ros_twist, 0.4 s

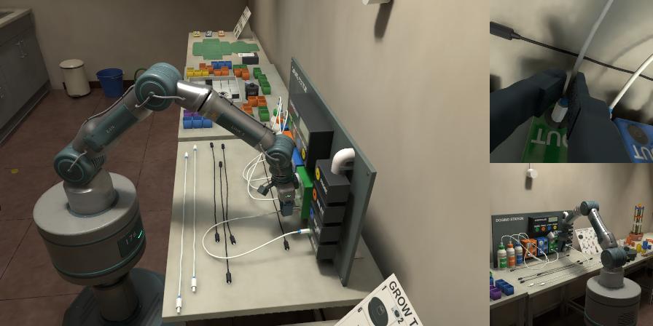R 693 123 69, 10 14 -98, -45 89 8, 8. Base. Camera 820 -759 849, -24 79 -56, 96 30 1

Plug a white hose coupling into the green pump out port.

twist: {linear: {x: -0.001, y: -0.003, z: 0.012}, angular: {x: 0.00, y: 0.00, z: 0.00}}
gripper: {position: 0.019}
cmd_vel: {linear: {x: -0.001, y: 0.000}, angular: {z: -0.001}}
